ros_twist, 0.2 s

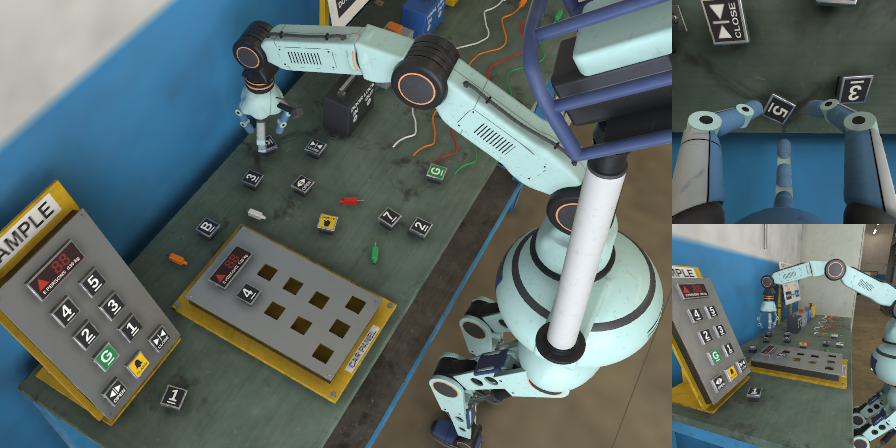R 646 68 62, 0 0 -100, 50 87 0, 57, tips 0 -36 146, 32 19 146, -32 18 147. Base. Camera -20 957 1263, 28 -51 -81, -87 -50 2

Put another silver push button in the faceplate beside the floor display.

twist: {linear: {x: 0.020, y: -0.033, z: -0.006}, angular: {x: -0.01, y: 0.00, z: 0.11}}
gripper: {position: 0.057}
thumb: {thumb_x: 0.000, thumb_y: 0.000, thumb_z: 0.000}
index: {index_x: 0.000, index_y: 0.000, index_z: 0.000}
middle: {middle_x: 0.000, middle_y: 0.000, middle_z: 0.000}
cmd_vel: {linear: {x: 0.000, y: 0.000}, angular: {z: 0.00}}
